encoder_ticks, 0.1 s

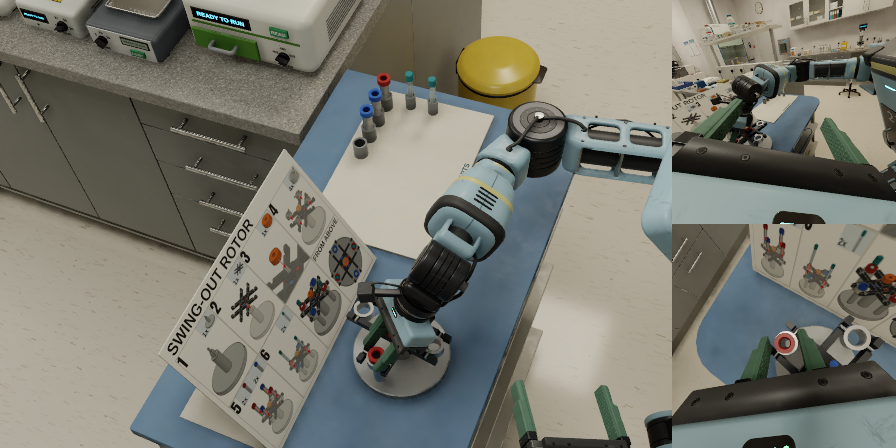R joints 117 23 -87 82 -111 70 46, 665 -72 1027, 52 15 -84, 28 -96 0, 38. L joints 70 38 -13 120 115 -65 135, 425 116 1226, 6 -100 -7, -93 -3 -37, 110. Torso joints 430. Base. Camera 616 591 2296, 7 -59 -81, -99 4 -11
3375,2304,1054,2978,783,2847,2575,38,2846,2480,1902,3417,3353,1312,3583,110,430,0,0,2048

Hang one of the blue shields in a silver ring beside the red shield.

3378,2305,1056,2977,785,2850,2573,38,2846,2480,1902,3417,3353,1312,3583,110,430,0,0,2048
